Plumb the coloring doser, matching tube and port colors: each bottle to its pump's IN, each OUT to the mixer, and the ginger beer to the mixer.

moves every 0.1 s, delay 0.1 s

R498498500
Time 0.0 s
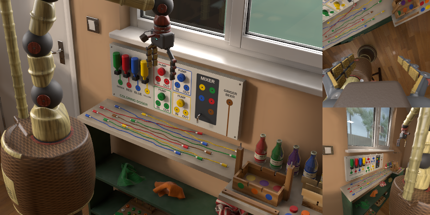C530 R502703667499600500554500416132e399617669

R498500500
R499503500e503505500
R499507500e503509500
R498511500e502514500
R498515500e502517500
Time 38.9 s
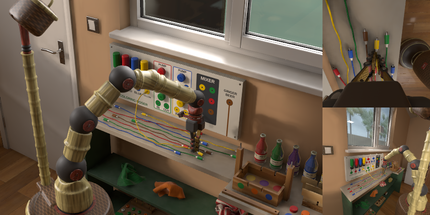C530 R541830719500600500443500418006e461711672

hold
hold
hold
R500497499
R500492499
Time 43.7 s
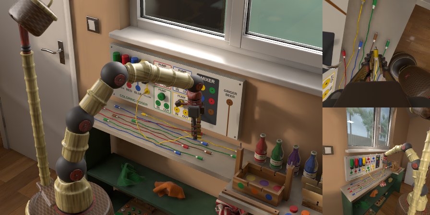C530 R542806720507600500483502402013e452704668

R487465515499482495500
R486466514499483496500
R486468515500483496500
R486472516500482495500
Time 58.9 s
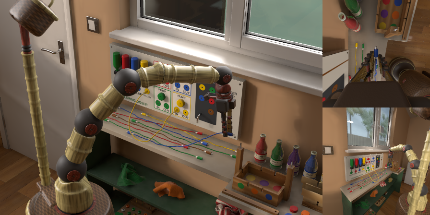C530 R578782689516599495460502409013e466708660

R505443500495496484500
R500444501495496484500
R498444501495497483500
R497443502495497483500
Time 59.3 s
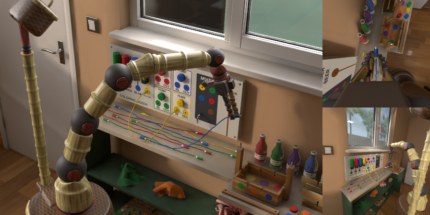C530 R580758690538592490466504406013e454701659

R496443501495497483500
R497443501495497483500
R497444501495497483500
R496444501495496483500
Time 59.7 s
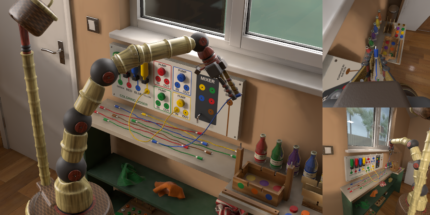C530 R579734690561578485471505404013e442695657

R496443501495497483500
R496442501495497483500
R497444501495497483500
R497445501494496483500
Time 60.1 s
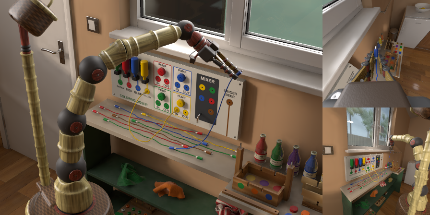C530 R578710691579559484477504403013e432692654

R497447500495497484500
R496452500496497486500
R497463500497498489500
R498474499498498492500
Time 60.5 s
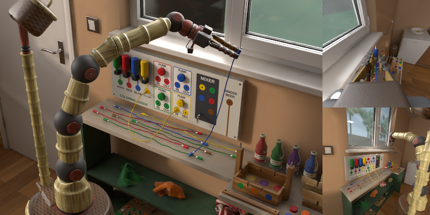C530 R577689692591539484482501402013e427691652

R500486499499499495500
hold
hold
hold
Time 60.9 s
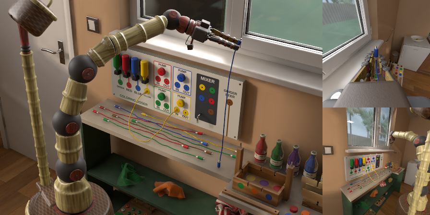C530 R577684692593534485484501401013e426691652

R498498498
hold
R498499498
R498499498
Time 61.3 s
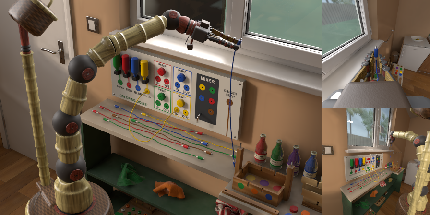C530 R577684692593534485484501401013e426691652

hold
hold
hold
hold
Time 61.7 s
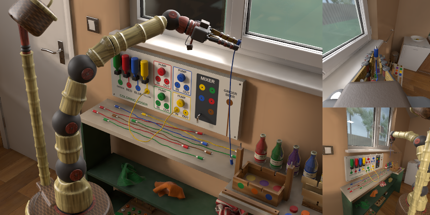C530 R576684692593534485484501401013e426691651

hold
hold
hold
hold
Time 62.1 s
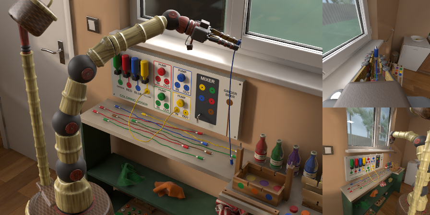C530 R576684692593534485484501401013e426691651

hold
hold
R493505504500500502500
R487512511500500504500
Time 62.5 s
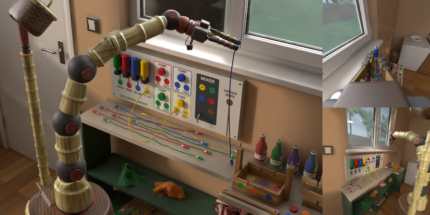C530 R576684692593534485483501401013e426691651

R480519520501499506500
R475524524501499508500
R470528527501498509500
R468530527500496509500
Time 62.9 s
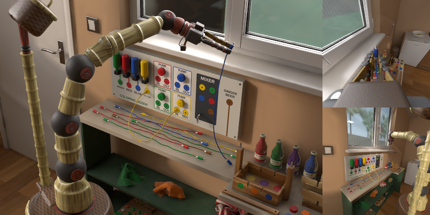C530 R567694701589543486485500401013e422690652

R467530526500494508500
R466530525499492508500
R465530524499491508500
R464530524498490507500
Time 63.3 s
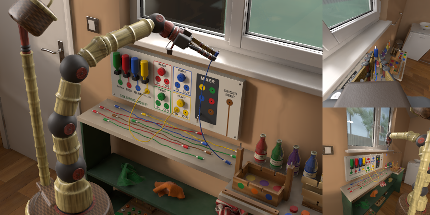C530 R553707713585552494494497400013e416690649

R464530524498489506500
R464529523498488506500
R464530523498488507500
R464530523498488507500
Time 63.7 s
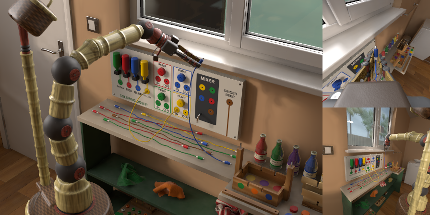C530 R537721724580559505510494401013e410690644

R463530523498488506500
R463530523498488506500
R463529523498488506500
R464529523498488506500
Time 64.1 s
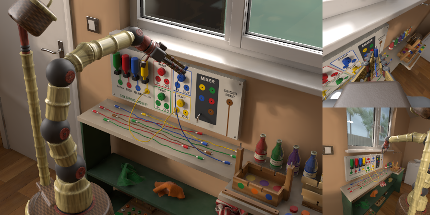C530 R521734734573566516528492404013e407690640

R464529523498488506500
R463530523498488507500
R463530524498488507500
R463529524498488506500
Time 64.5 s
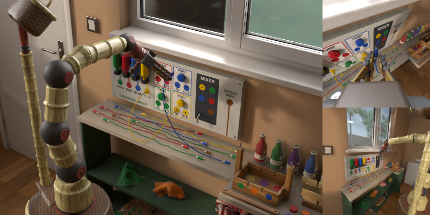C530 R505748745564573525544492411013e406691639

R463529523498488506500
R463530523499488506500
R463530523499488506500
R463529523498488506500
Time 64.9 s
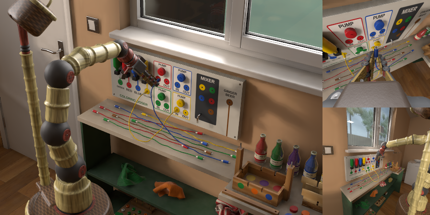C530 R490761755553578532559493420013e407691640

R463529523498488506500
R463530523498488506500
R463530523498488506500
R464529524498488506500
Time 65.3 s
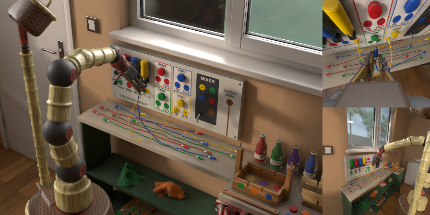C530 R474774765541583537572495431013e409692646

R466529527499490506500
R469530530499491505500
R477529535499494503500
R484527539500497502500
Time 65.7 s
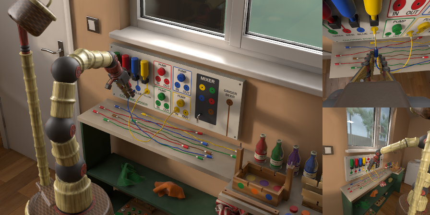C530 R460788778530587539581498442013e412694658

R493524540
R501521536
R507514527
R509508518
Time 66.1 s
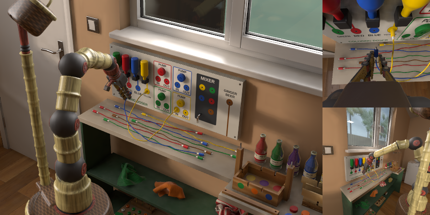C530 R458799794528588539582499443013e415698674

R506502508
hold
hold
hold
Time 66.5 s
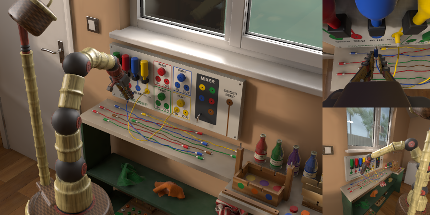C530 R460800798528587540582500443013e416699676

hold
R502498500
R502498500
hold
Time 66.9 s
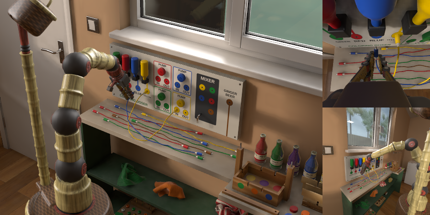C530 R460800798528587540582500443013e416699676

hold
R506498504
R511498509
R511496511500500501500
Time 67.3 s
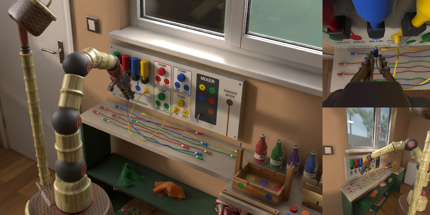C530 R462800799528587540582500443013e418700679

R507494508
R503492505
R502494503
R502495503
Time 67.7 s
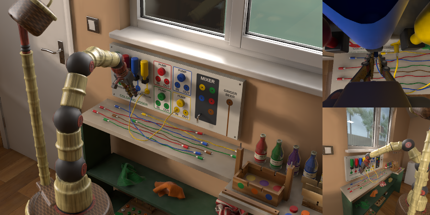C530 R465799803527588540582500443013e419701681

R503496502501500499500
R502494500502500499500
R500491499503500498500
R499487499504500497500
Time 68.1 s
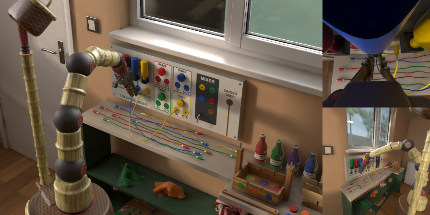C530 R465798804528587541582500443013e419700681

R499484499505500497500
R500486500505500497500
R500491500504500498500
R500495500
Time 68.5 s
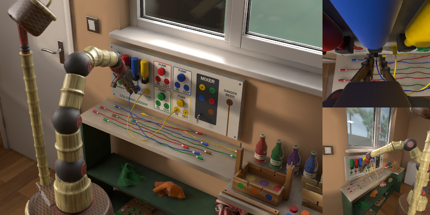C530 R465794803531584545582500443013e417699677

R501498500501500499500
R501499500
hold
R501499500
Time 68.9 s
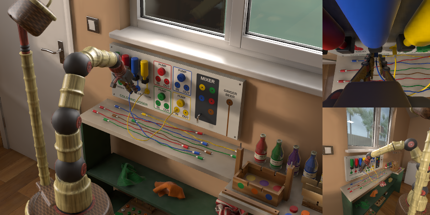C530 R465794803532583546582500443013e417699677

hold
R501499500501500500493
R501499500501500500493
R501499500500500500493
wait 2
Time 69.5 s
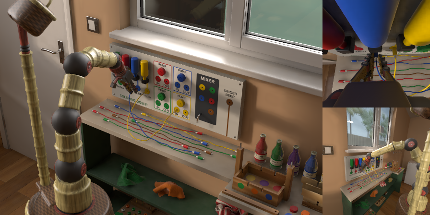C530 R465794803531583546582500443013e417699677

hold
hold
hold
R501499500501500499500
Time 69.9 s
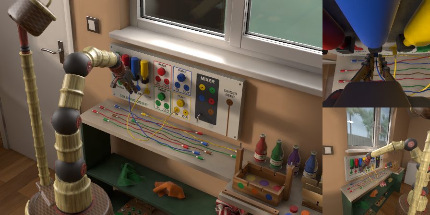C530 R465794803531583546582500443012e417699677

R502499500502499499500
R502498500503498499500
R503498501502498499500
R503498503500499498500
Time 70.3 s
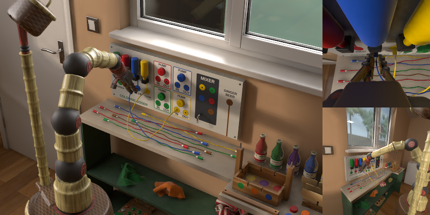C530 R465794803531582549584501445012e417699676

R504498505499500497500
R505498507
R506498508500500497500
R507498509500500496500
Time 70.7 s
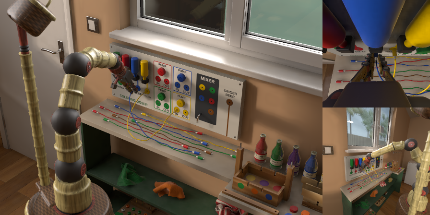C530 R466794804533582547584497445012e417700679

R507499509500500495500
R508499510500500495500
R508499511500499495500
R507499510501499495500
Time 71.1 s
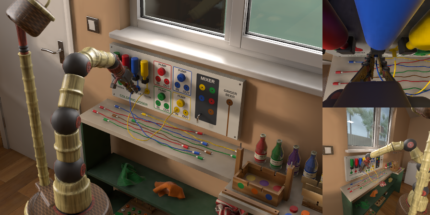C530 R466795805538581544583491445012e417701681

R505499506
R503499503
R502499501
R501499499501500499500
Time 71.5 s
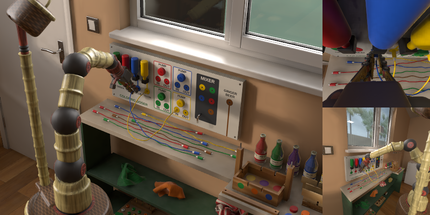C530 R466795805540580544583488445012e416701680

hold
hold
R501499500502499499500
R501499500503499498500
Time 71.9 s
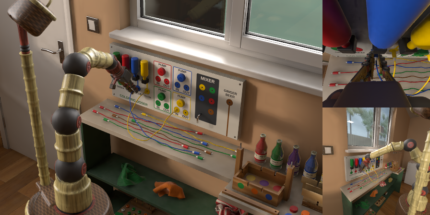C530 R466795805541580544583488445012e416700679

R503499502503500499500
R505498505503500501500
R507499508504500503500
R509499511505500503500
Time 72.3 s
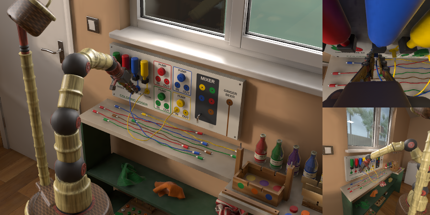C530 R466795805540579547583490446012e416701679

R509499512506500504500
R509499511506500505500
R506499507
R503499503503500500500
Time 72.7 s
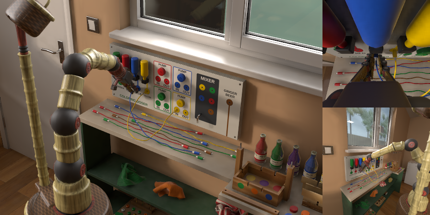C530 R466795805534579551584500445012e417700678

R502498501
R501498500
R501498500501500500500
hold
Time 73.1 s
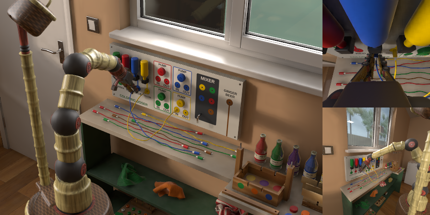C530 R466795805534579551584500445012e417699676

hold
R502498500501500500510
R501498500501500500507
hold
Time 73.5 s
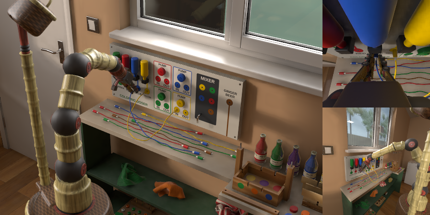C530 R466795805533579552584500445012e417699676

R501498500
hold
hold
R498497496
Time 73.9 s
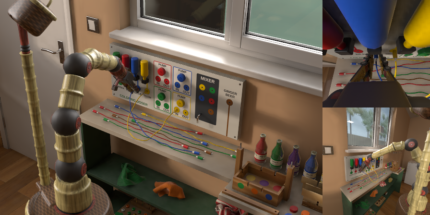C530 R467795805533579552584501445019e417699676

R494492490
R492487482499501500500
R495483469498504501500
R502483459497508502500
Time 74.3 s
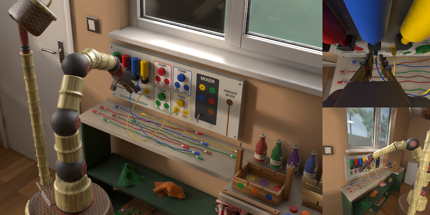C530 R464792800534579551583500444019e415697669

R516490454496512504500
R528498455495515505500
R536504458495516506500
R539506460496517507500
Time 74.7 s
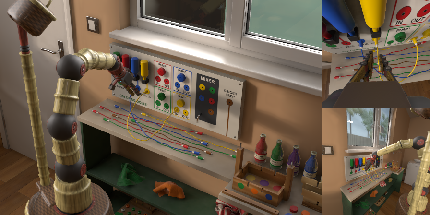C530 R472789781538584540572501430019e414695660

R541507461497517507500
R541507463497517507500
R541508464498517508500
R542509464498517508500
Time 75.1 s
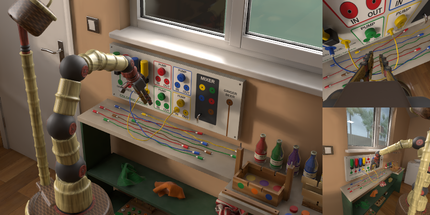C530 R489792766536589528552505415019e418695660

R542510463498517507500
R541509464498517507500
R541508464498517507500
R541509464498517507500
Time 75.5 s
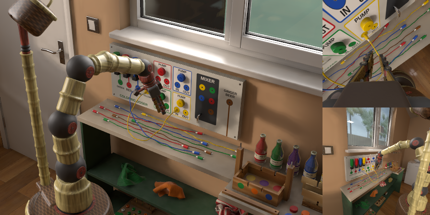C530 R507797751530594517529508404019e426696662

R541509464498517507500
R541509464498516507500
R541508464498516507500
R541509464498517507500
